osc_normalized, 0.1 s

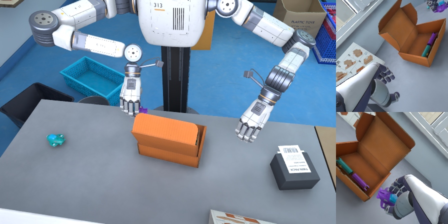R 437 -94 886, 0 -1 -100, 100 5 0, 41, tips 14 20 124, 21 77 126, 4 75 125, -13 70 122, -28 72 110. L 504 327 895, 0 0 -100, -80 61 0, 37, tips 15 -21 124, 21 -73 125, 4 -73 125, -13 -73 122, -27 -76 109. Base. Camera 1093 137 1608, -67 -11 -74, -14 99 -1

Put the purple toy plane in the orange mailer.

[0.053, 0.158, -0.008, -0.024, -0.006, -0.049, 0.45, 0.000, 0.000, 0.000, 0.000, 0.000, 0.000, 0.000, 0.000, 0.000, 0.000, 0.000, 0.000, 0.000, 0.000, 0.000, 0.000, 0.000, 0.000, 0.000, 0.000, 0.000, 0.24, 0.000, 0.000, 0.000, 0.000, 0.000, 0.000, 0.000, 0.000, 0.000, 0.000, 0.000, 0.000, 0.000, 0.000, 0.000, 0.000, 0.000, 0.000]
